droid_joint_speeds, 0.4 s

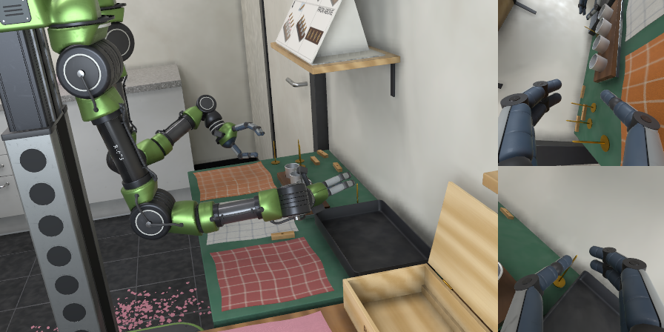R joints 11 6 91 63 -76 -15, 672 -156 103, 90 44 -1, 35 -71 61, 26, tips 0 -22 145, 12 21 147, -12 21 147. L joints 31 -9 121 43 -104 -46, 499 237 117, 77 -61 -19, -33 -12 -94, 58, tips 0 38 146, 12 -36 146, -12 -37 147. Torso joints 568. Base. Camera 260 -1405 695, 12 92 -37, 98 -16 -10

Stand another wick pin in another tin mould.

[0.00, 0.00, 0.00, 0.00, 0.00, 0.00, 0.79, 0.000, 0.000, 0.000, 0.000, 0.000, 0.000, 0.000, 0.000, 0.000, 0.16, -0.07, -0.10, 0.32, 0.10, 0.48, 0.54, 0.000, 0.000, 0.000, 0.000, 0.000, 0.000, 0.000, 0.000, 0.000, 0.000, 0.000, 0.000, 0.000]
